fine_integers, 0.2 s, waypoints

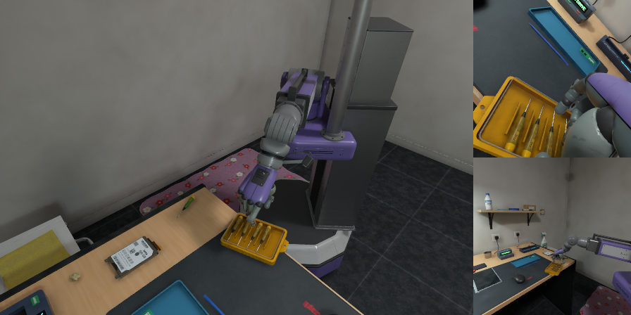R 237 588 66, -2 -4 -100, 53 85 -4, 30, tips 16 15 108, 15 82 112, 6 36 87, -9 31 79, -18 32 70. Camera 282 1109 625, 3 -81 -58, -100 -4 1
23662,58789,6592,-8672,-30074,665,2977,1570,1463,10841,1530,8243,11180,615,3637,8657,-881,3112,7859,-1828,3226,7049

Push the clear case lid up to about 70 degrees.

23617,58073,6606,-8670,-30075,681,1827,1665,2112,10518,1689,7300,10548,612,3645,8656,-886,3098,7823,-1765,3209,7005
